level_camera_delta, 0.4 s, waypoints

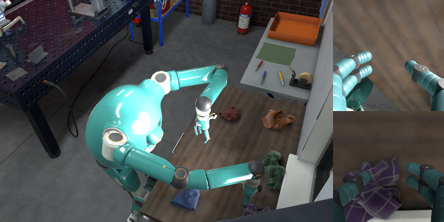R 315 1221 654, 1 100 0, 42 -1 91, 53, tips 0 -35 146, 12 34 147, -12 34 147. L 133 1153 978, 0 100 0, 42 0 -91, 49, tips 0 34 145, 12 -33 147, -12 -33 147. Base. Camera 2078, -3 70 71, 100 4 0

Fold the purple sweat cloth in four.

R507522501500500500479t500509499i500493499m500493499 L500500500500500500501t500500500i500501500m500499500 B500500500
